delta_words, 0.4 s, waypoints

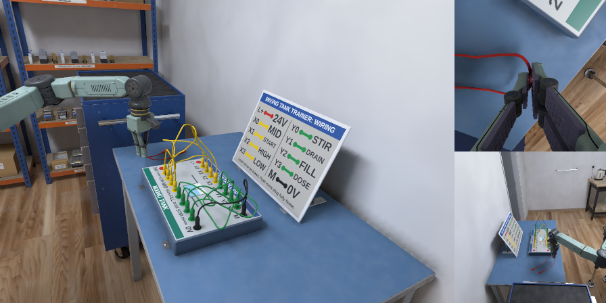R -285 483 973, 0 100 0, -53 0 -85, 3. Base. Camera 560, 3 43 90, 100 -6 0

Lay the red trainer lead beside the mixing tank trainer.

R left 12 down 30 near 18 tipaway 0 open 22 B500500500
